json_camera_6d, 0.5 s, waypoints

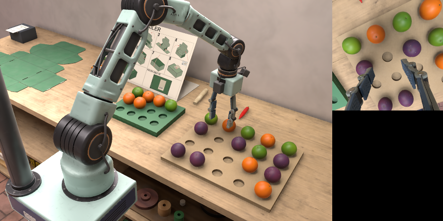R 200 27 1244, -2 82 57, 71 41 -57, 67. Base. Camera 842, 0 -83 -56
{"arm": {"position": [0.200, 0.027, 1.244], "rotation": [0.700, -0.395, 0.595, 0.714, 0.408, -0.569], "gripper": 0.067}, "base": [0.000, 0.000, 0.000]}

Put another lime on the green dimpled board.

{"arm": {"position": [0.331, 0.105, 1.186], "rotation": [0.910, -0.230, 0.346, 0.415, 0.524, -0.744], "gripper": 0.067}, "base": [0.000, 0.000, 0.000]}
